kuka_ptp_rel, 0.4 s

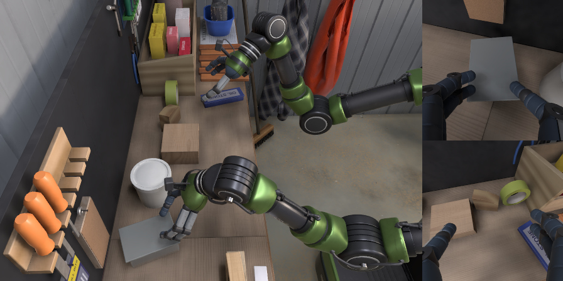R joints 12 52 103 40 -108 98, 740 -299 183, 69 -18 -70, -18 -98 8, 109, tips 0 -64 146, 12 62 147, -12 63 147. L joints -10 55 74 18 -83 102, 847 108 83, 61 26 -75, 25 -96 -13, 49, tips 0 34 145, 12 -33 146, -12 -32 146. Torso joints 351. Camera 747 500 779, -1 -69 -73, -100 2 -1

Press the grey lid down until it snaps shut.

R: GRIP(109.3)
L: PTP_REL {A1 0.47, A2 1.01, A3 -2.48, A4 0.35, A5 1.92, A6 -0.33}
L: GRIP(91.4)
L: SET_thumb({thumb_x 0.0, thumb_y 22.3, thumb_z -0.5})
L: SET_index({index_x 0.0, index_y -22.9, index_z 0.0})
L: SET_middle({middle_x 0.0, middle_y -24.1, middle_z -0.1})
